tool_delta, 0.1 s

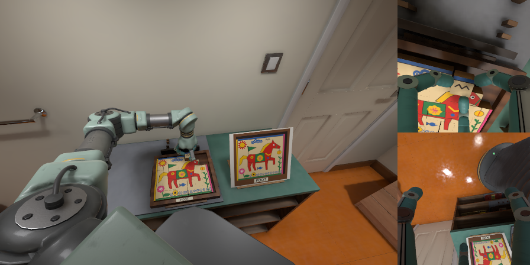R 452 320 -77, 0 100 0, -85 0 52, 142, tips 0 -82 147, 71 41 147, -71 41 147. L -53 596 476, 0 100 0, 59 0 81, 37, tips 0 27 133, 22 -13 132, -23 -13 133. Base. Camera 1418, 0 68 74, 100 0 0

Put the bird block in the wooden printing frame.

R500500500 L500500512500500500485t500495498i497504498m505504497 B500500500
